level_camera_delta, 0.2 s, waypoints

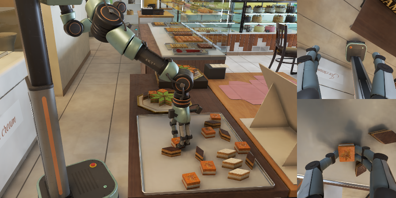R 116 517 785, -1 100 0, 37 0 -93, 34, tips 0 -25 145, 12 26 146, -12 26 146. L -180 344 1643, 0 100 0, 50 0 -87, 126, tips 0 75 145, 12 -74 147, -12 -74 147. Base. Camera 546, 0 41 91, 100 -1 0

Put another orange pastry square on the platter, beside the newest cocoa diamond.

R500499500500500500483t500508498i500493499m500493499 L500500500500500500500 B500500500
